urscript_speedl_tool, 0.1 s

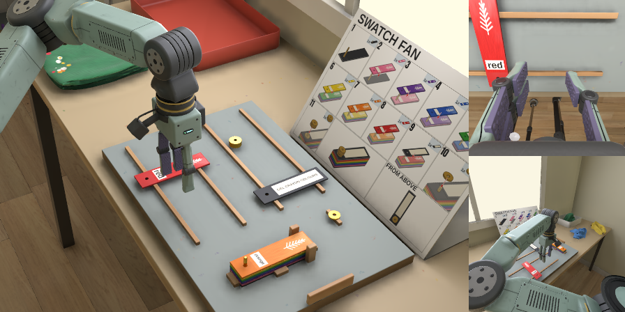R -88 801 936, 1 100 0, 51 0 -86, 49. Base. Camera 903, 1 63 78, 100 -1 0

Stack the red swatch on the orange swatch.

speedl(in_tool([-0.033, -0.215, 0.053, -0.03, -0.01, 0.00]), a=5)
rq_move(151)
set_base([0.000, 0.000, 0.00])
